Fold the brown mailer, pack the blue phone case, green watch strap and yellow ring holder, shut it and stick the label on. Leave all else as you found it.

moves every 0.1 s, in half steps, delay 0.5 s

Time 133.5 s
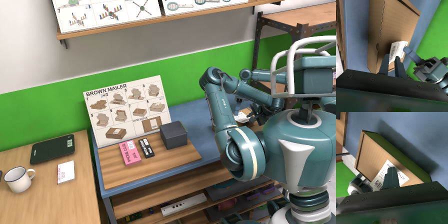C533 R572696530475591466527540587000e655650521 L585689510473574561470433568016e532615476

L502498499
hold
hold
hold
hold
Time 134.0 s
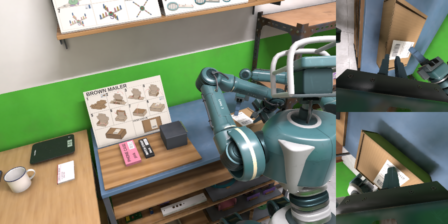C533 R572696530475591466527540587000e655650521 L588686504478584549466446577016e528615475

L498504504
Le500496497
L498502504
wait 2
R502500499 L481492491496500498534
R502480493 L461482481492500496500
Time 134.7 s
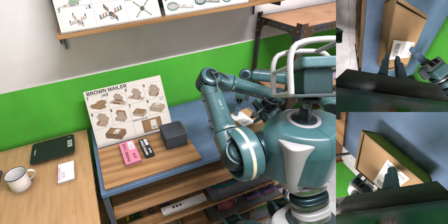C533 R572696530475591466527540587000e655650521 L588686504478585549466447577016e528615475

R513476471 L443472470486500495500
R523482451 L433466462484500495500
R519504461e532494496 L428466463484500495500
R509520481 L427466461482500493500
R502528493 L427466461482500493500
